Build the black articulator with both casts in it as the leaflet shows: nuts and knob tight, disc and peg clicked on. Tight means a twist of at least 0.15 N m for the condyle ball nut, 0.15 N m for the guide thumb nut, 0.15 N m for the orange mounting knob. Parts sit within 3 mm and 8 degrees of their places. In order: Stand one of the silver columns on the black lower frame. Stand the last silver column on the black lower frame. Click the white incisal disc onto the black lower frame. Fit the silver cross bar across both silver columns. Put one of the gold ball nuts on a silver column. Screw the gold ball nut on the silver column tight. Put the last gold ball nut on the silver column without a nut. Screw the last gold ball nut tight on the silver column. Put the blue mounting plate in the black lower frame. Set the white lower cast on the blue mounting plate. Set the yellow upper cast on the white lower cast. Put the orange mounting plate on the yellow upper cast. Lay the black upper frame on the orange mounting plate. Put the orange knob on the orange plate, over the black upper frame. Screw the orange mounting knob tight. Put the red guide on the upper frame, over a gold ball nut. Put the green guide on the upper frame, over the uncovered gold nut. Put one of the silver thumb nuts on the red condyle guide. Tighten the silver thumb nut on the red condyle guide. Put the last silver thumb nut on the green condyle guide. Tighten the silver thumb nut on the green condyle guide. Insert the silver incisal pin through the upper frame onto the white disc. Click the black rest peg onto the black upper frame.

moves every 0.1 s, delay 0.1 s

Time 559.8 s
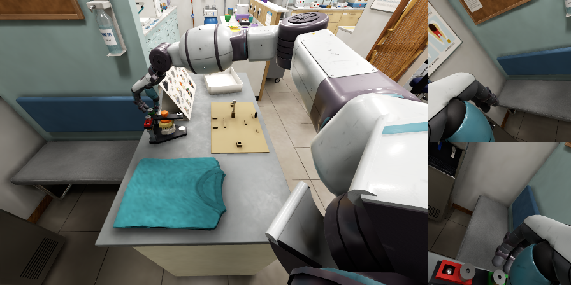C545 R429609409501600501402501517033t521531653i534585654m509585654e562534377 L362528300500600501573501432119t522514652i530370654m506370654e359547197 E453545

R501501501498465500500e480545502
R500500501499460500500e470547500
R499501501499459500500e459541499
R499502500499464499500
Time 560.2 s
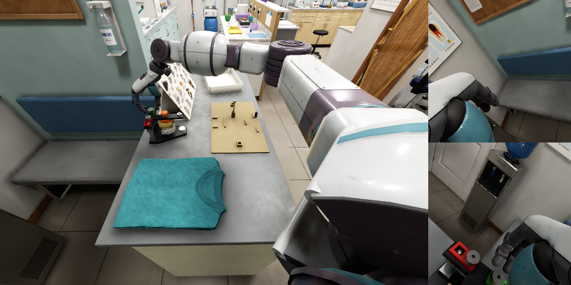C545 R429609410500600501405500469033t521531653i534585654m509585654e556551377 L362528300500600501573501432119t522514652i530370654m506370654e359547196 E453545

R499501500498472499500
R500500499499484499500
hold
hold
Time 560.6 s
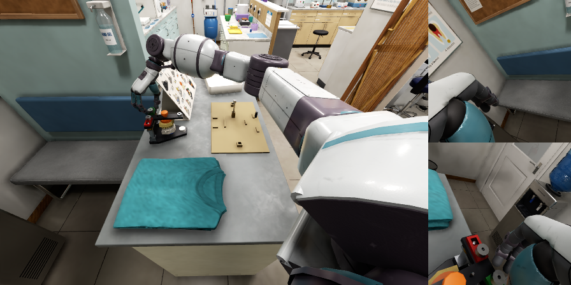C545 R429609410499600500425499434033t521531653i534585654m509585654e544557377 L362528300500600501573501432119t522514652i530370654m506370654e359546196 E453545

hold
hold
hold
R498503500500500499500
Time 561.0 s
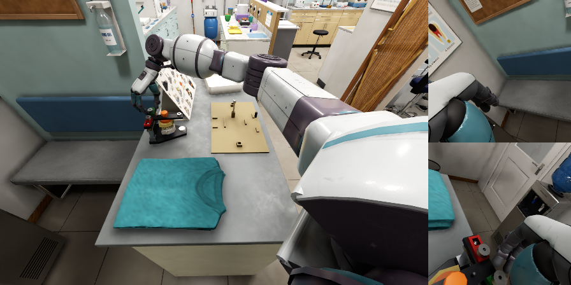C545 R429609410500600500425500434033t521531653i534585654m509585654e543557377 L362528300500600501573501432119t522514652i530370654m506370654e359547196 E453545

R498505501t500501500i500499500m501499500
Rt500504500i500495500m501496500
Rm500496500
Ri500495500m500496500
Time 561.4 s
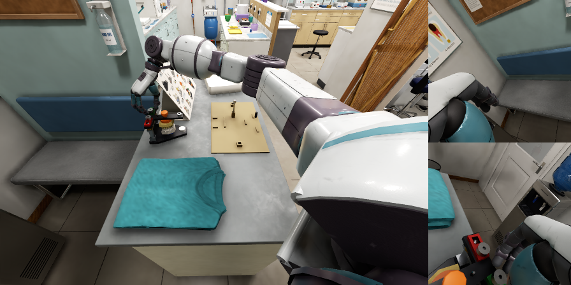C545 R428611410501600500425500434030t521533653i534583655m509583654e542558377 L362528300500600501573501432119t522514652i530370654m506370654e359547197 E453545

Rt500503500i500495500m500496500
Ri500495500m500496500
Rt500503500i500495500m500495500
Rt500503501i500495500m500501500
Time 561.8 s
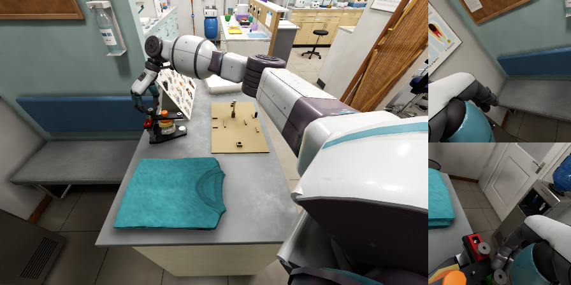C545 R428610410501600500425500434021t521537653i534577655m509579654e542558377 L362528300500600501573501432119t522514652i530370654m506370654e359547197 E453545

Rt500500501i500497500
Rt501505499i499497499m500497499
Rt501511497i499495498m499493498
Rt501507498i499497499m499495499
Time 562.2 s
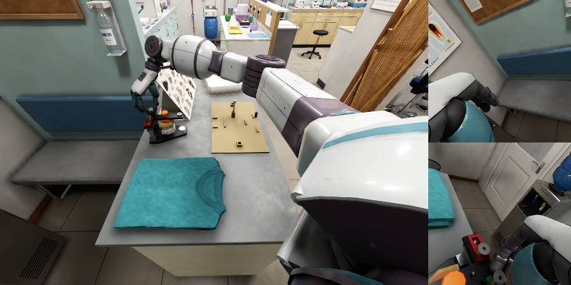C545 R428610410501600500425500434017t521538653i534574655m509577654e542558377 L362528300500600501573501432119t522514652i530370654m506370654e359547197 E453545

R500500500500502500500t501507498i499496499
R500500500500512500500t501508497i499495498m500496498
R500500500501523500500t501510497i499494498m500495498e527496502
R500499500501532500500t501511497e537483502
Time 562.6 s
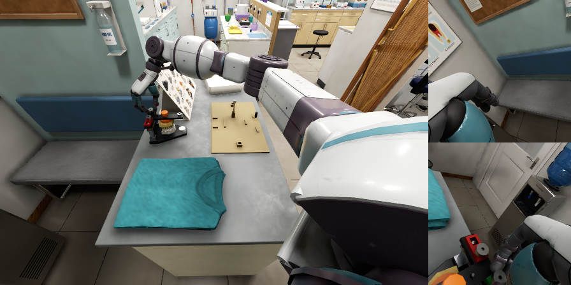C545 R428611410501600500418501442015t521539653i533573654m509576654e544558377 L362528300500600501573500432119t522514652i530370654m506370654e359547196 E453545

R500499499501537501500t501513496i499494498m500495498e539469502
R500499499500539502500t502515496i499493498m500494498e536466501
R501499499500538502500t503516495i498492497m500493497
R500499500501536501500t504517495i498491497m500491497
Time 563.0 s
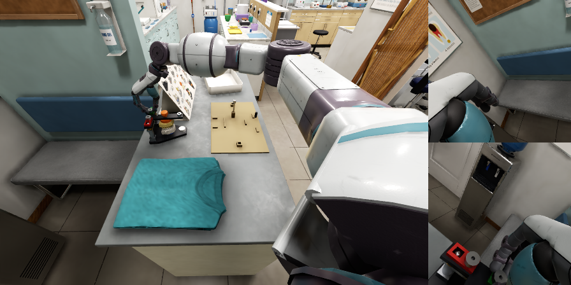C545 R428611410501600499401501489014t519540652i534573654m509576654e557548378 L362528300500600501573501432119t522514652i530370654m506370654e359546197 E453545

R500499500501534501500m500489496
R500499501501534501500e509486499
R500500501501534501500e504483499
R499499499501534500500
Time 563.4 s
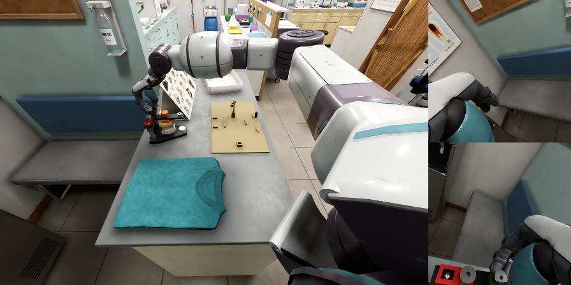C545 R428611410501600499407501536013t519540652i534571654m509576654e564542377 L362528300500600501573500432119t522514652i530370654m506370654e359547196 E453545

R499499499501534500500e491490501
R499500499501537500500
R499500499501540500500t505516495
R499500499501544499500e468497502
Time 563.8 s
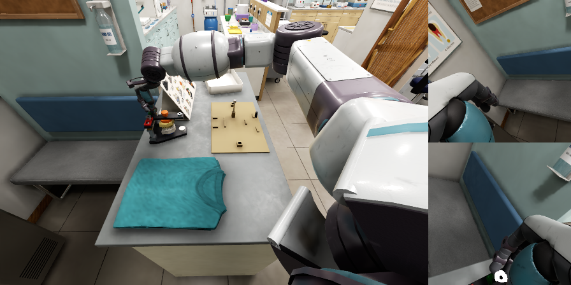C545 R429610409500600499435501576013t520540652i534571654m509576654e561538377 L362528300500600501573500432119t522514652i530370654m506370654e359547197 E453545

R498500499501551499500e455494501
R498500499501556499500
R498500499501559498500e438500496
R498501499500559498500
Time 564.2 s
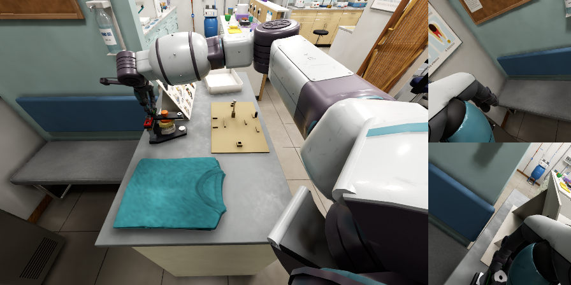C545 R428610409498600499502501600013t521540652i534571654m509576654e546537378 L362528300500600501573501432119t522514652i530370654m506370654e359546197 E453545

R498500499500559498500e435506490
R499501499500554497500e440500488
R499500499500544497500e450489488
R499500498500530498500e464486490
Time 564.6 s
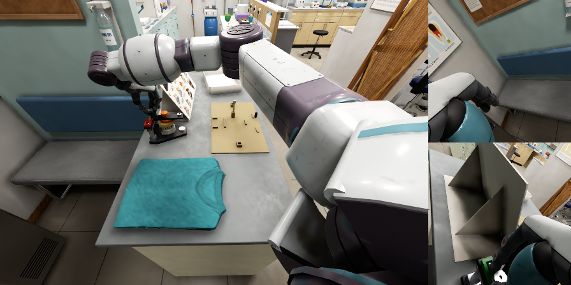C546 R428611410499600500571501570013t521540652i534571654m509576654e523539375 L362528300500600501573500432119t522514652i530370654m506370654e359547196 E453545

R500500498500516498500
hold
hold
hold
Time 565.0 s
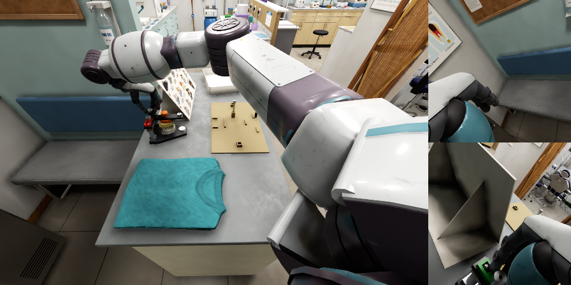C546 R428611410501600501584499554013t522540652i534572654m509576654e514536372 L362528300500600501573500432119t522514652i530370654m506370654e359547196 E453545

R499500498499499500500t503514496i498494498m499491497e499496500
R499499498t501506499i499497499m500496499e499491499
R500498498t500499500i500500499m501500500e499490499
R500497498499500500500i500501500m500501500e499491499
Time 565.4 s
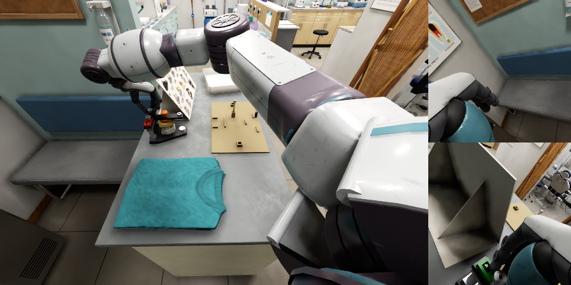C546 R428610410500600500584499554014t522540653i534572654m509577655e514534372 L362528300500600501573500432119t522514652i530370654m506370654e359547196 E453545

R500498498t500499500e499494499
R499496498499499500500m500501499
R499497498499493501500t500498500i500501500m500502499
R500499498500485501500t500494500i500506499m500506499
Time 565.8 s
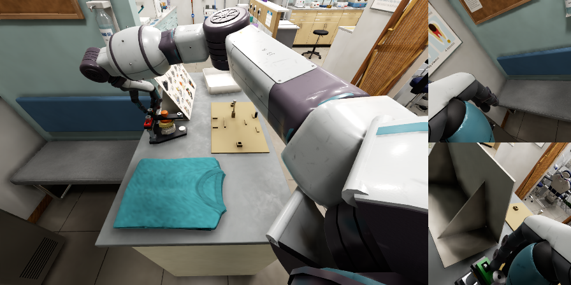C546 R428610409500600500583500555018t522539653i535575655m509579655e513531371 L362528300500600501573501432119t522514652i530370654m506370654e359546196 E453545

R501499499500475500500t500493500i500510499m500507499
R501499499500467500500i499510499m500506500e529490507
R501500499500457500500i499505500m500501500
R501501499500449501500t500499501i499500501m500499501
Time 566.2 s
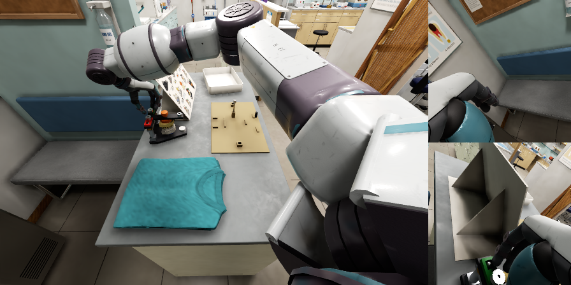C545 R428609409501600499557500582034t522532653i534586654m509586654e521529373 L362528300500600501573501432119t522514652i530370654m506370654e359546196 E453545

R502499500500445501500
R503500501500445501500
R503500501499445501500e559502503
R502501500499446502500
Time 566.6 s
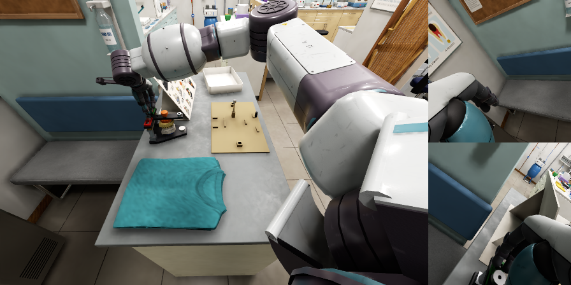C545 R428609409502600500485500599034t521531654i533585655m509585655e542528377 L362528300500600501573501432119t522514652i530370654m506370654e359546197 E453545

R501499500499451502500
R502502501499456502500e534506499
R501500502499461502500
R501499502499465502500
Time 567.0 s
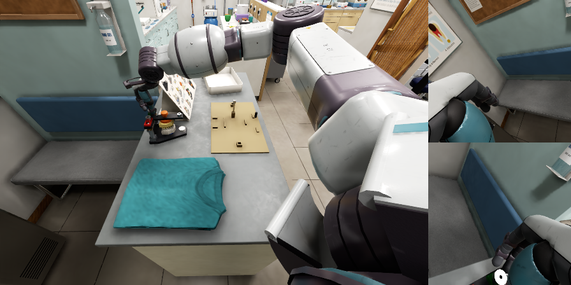C545 R428610409501600500427501568033t521531654i533585655m509585655e558530377 L362528300500600501573501432119t522514652i530370654m506370654e359547196 E453545

R501500501499468501500
R501500502499469501500
R500500502499469501500
R500501502499469501500e496524502
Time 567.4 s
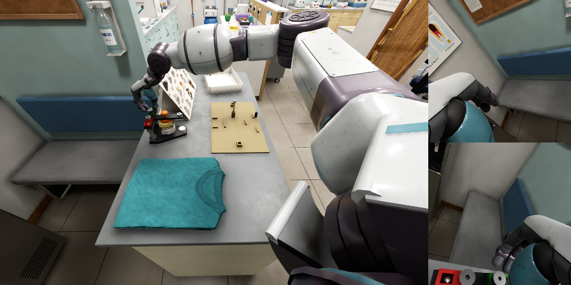C545 R428609409501600500404501529033t521531654i533585655m509585655e563533377 L362528300500600501573501432119t522514652i530370654m506370654e359547197 E453545

R500501501499469501500e493533502
R501501501499468500500e486540502
R501501502499463500500e477544500
R500501502499459500500e464545499
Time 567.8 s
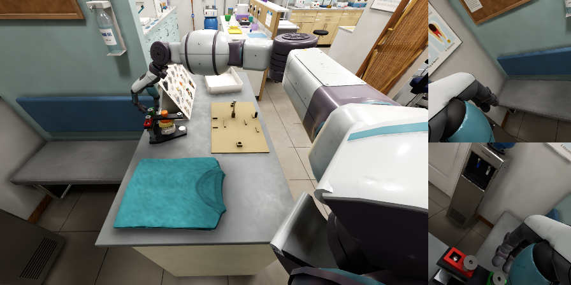C545 R428609409500600501401500485033t521531654i533585655m509585655e560544377 L362528300500600501573501432119t522514652i530370654m506370654e359547196 E453545

R500502501499460499500e458535498
R500503500499466499500
R499501500499477499500
R500499500499489499500
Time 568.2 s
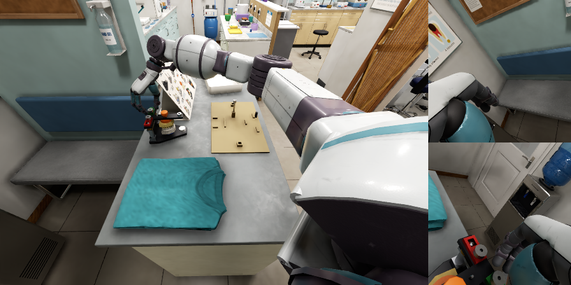C546 R429609410499600500422499438033t521531654i533585655m509585655e547558377 L362528300500600501573501432119t522514652i530370654m506370654e359546196 E453545

hold
hold
hold
R499504500500500499500
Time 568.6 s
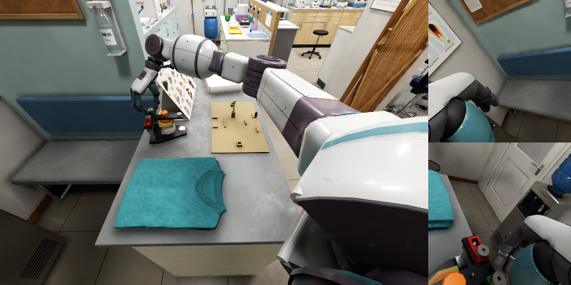C545 R428609410499600499425499434033t521531654i533585655m509585655e542558377 L362528300500600501573501432119t522514652i530370654m506370654e359546197 E453545

R499506501t500503500i500497500m500498500
R499505501501500499500t500506500i500494500m500494500
Ri500494500
Rt500505500i500494500m500494500
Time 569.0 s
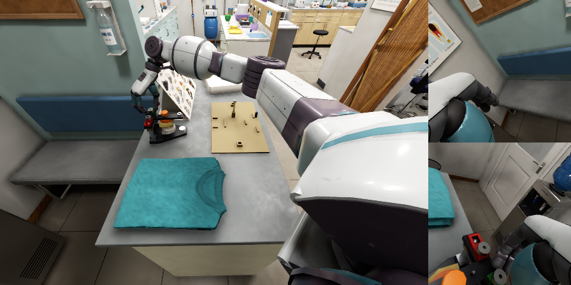C545 R428611410501600500425501434025t522535654i533581655m509581655e542558376 L362528300500600501573500432119t522514652i530370654m506370654e359546196 E453545

Rt500505500i500494500m500494500
Rt500505500i500494500m500494500
Rt500501499i500494499m500500499
Rt500508498i500496499m499496498
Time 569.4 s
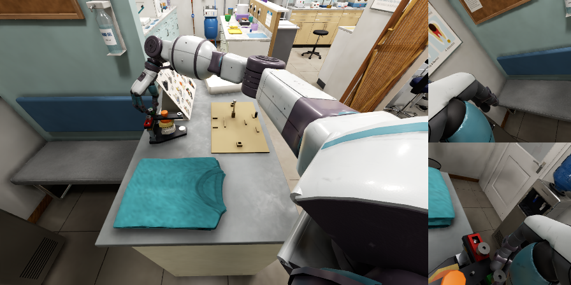C545 R428610410501600500425501434017t522538654i534575655m509576656e542558376 L362528300500600501573501432119t522514652i530370654m506370654e359547197 E453545

Rt501515496i499495498m499493497
R501500500t501515496i499495498
R501500500500502500500t501515496i499493498m500493498
R500500499500512500500t501514496m500492497
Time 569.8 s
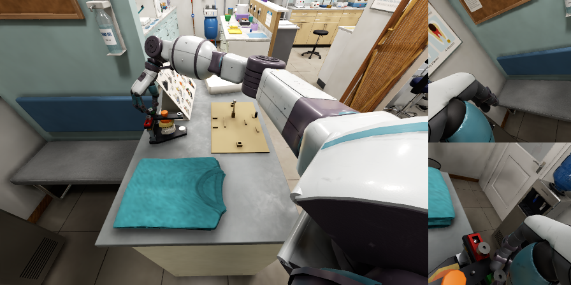C545 R428611410501600500425501434015t522540653i534574655m509576655e542558376 L362528300500600501573501432119t522514652i530370654m506370654e359546196 E453545

R500500499500523500500e528496501
R500499499500532501500t501515495i498493497e538483502
R500499499500537501500t503517495i498492497m499492497e539468502
R501499499500539501500t503519494m499491496e536466501
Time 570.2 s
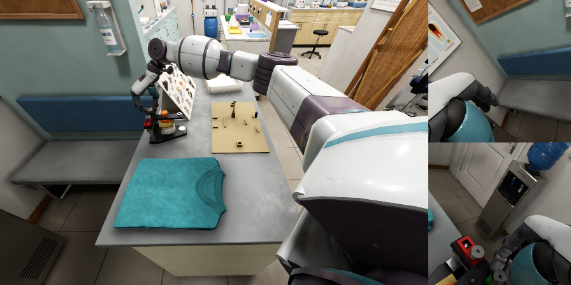C546 R428611410501600500407501463014t520540653i534573655m509575655e551556377 L362528300500600501573500432119t522514652i530370654m506370654e359547196 E453545

R500499499501538501500t504519494i498491497
R500500499501536501500m500489495
R500499500501534501500t507519494e515485499
R500499501501534501500e509481499
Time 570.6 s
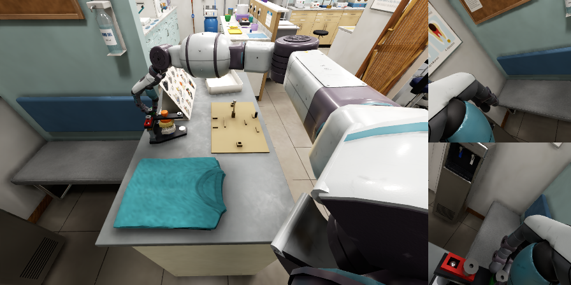C545 R428611409502600499401502513013t517541653i535570654m509579656e562545377 L362528300500600501573501432119t522514652i530370654m506370654e359547197 E453545

R500500501501534501500t509519495i498496499
R500500501501533500500e497488500
R501500501501534499500t506519494m497482492
R501501502501537499500t499517494i500496498m498484494
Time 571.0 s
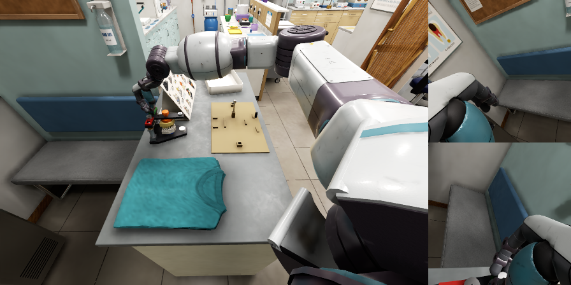C545 R428611409500600499417500555005t526548652i532567653m510580656e564540377 L362528300500600501573500432119t522514652i530370654m506370654e359547197 E453545

R502501502501541499500t497510496e478496502
R504502502501545499500
R505502501501551498500i499496499e458496501
R506502501500557498500m497484494e447498499
